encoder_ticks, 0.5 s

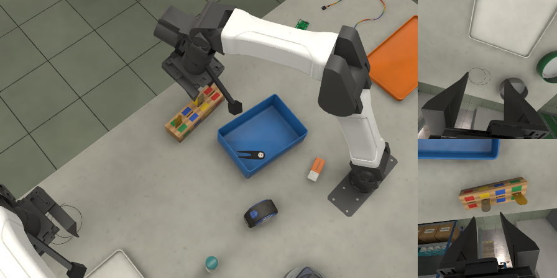R joints 20 31 68 66 94 17, 467 -155 106, 28 2 -96, -4 100 1, 51. L joints -1 24 72 83 88 2, 398 297 134, 2 -4 -100, -6 100 -4, 75. Camera 123 165 922, 28 -28 -92, -71 -71 0
2271,2401,2819,2796,3120,2241,51,2038,2321,2871,2988,3045,2074,75

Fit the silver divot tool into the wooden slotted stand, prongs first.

2273,2412,2724,2881,3120,2241,75,2038,2321,2871,2988,3045,2074,75
